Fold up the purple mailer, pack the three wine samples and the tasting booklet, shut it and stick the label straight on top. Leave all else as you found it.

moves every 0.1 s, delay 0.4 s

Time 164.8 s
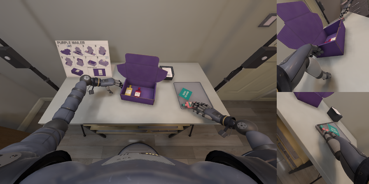C555 R608656307494599513457486589030t555604575i526644596m505654601r482645597l460623585e621590204 L456646358538592504413537469077t515499624i521407625m504407625r488406621l472405607e404611275 E500554

R513501508
R513500508
R512498507
R507490506
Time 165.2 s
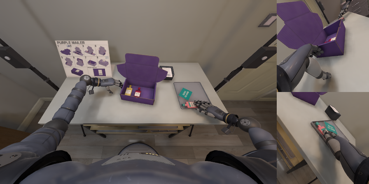C555 R614656310494599513457486589030t555604575i526644596m505654601r482645597l460623585e622591207 L456646358538592504413537469077t515499624i521407625m504407625r488406621l472405607e404611274 E500554

R501481506499502500500e509487503
R494476512497506501500
R490474520496510501500
R488474525495512502500
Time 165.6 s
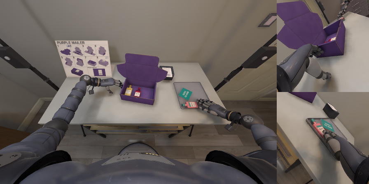C555 R619656313494599513457486589030t555604575i526644596m504653602r482645597l460623585e623591211 L456646358538592504413537469077t515499624i521407625m504407625r488406621l472405607e404611274 E500554

R487474527495513502500
R486474528495514503500
R486474528495514503500
R487474528495514503500
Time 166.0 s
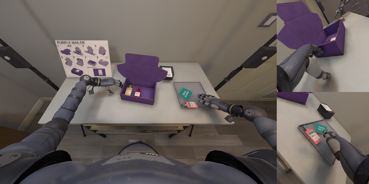C555 R616645319494599509467490594030t555604575i526644596m504653602r482645597l460623585e628584215 L456646358538592504413537469077t515499624i521407625m504407625r488406621l472405607e404611275 E500554

R488475525495513502500
R493484516497509501500
hold
hold
